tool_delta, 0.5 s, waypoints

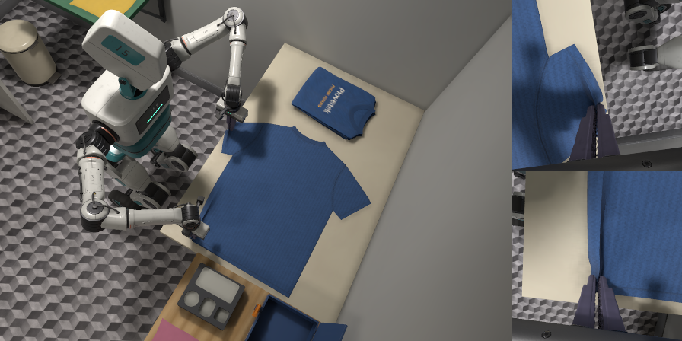R -101 1600 413, 0 100 0, 87 -1 -49, 5. L 35 1584 905, 1 100 0, -87 1 49, 3. Base. Camera 2405, 8 91 40, 100 -9 0

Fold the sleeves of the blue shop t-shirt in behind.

R500457493500500500501 L500538478499500500497 B500500500
